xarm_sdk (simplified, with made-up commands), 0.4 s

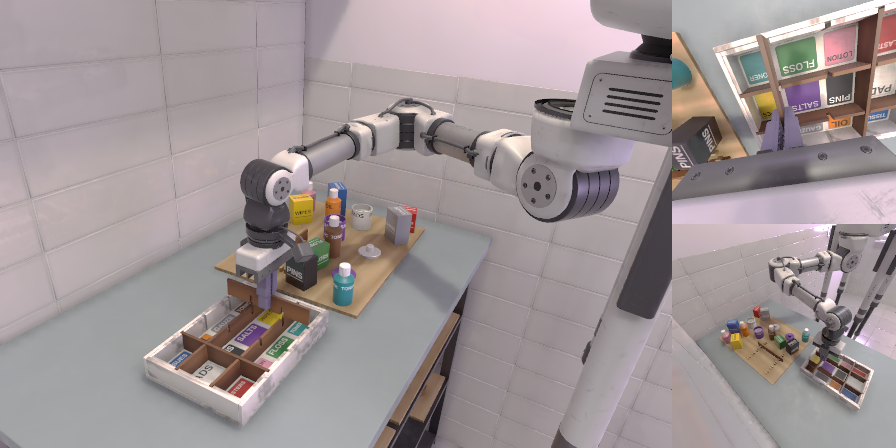R 628 216 69, 0 1 -100, -16 99 1, 4. Base. Camera 140 711 562, 52 -74 -44, -80 -60 6
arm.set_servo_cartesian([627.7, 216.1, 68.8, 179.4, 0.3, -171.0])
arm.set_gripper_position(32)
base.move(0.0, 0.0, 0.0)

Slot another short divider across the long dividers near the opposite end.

arm.set_servo_cartesian([628.3, 217.3, 61.0, 180.0, 0.3, -170.5])
arm.set_gripper_position(0)
base.move(-0.2, 0.1, 0.0)
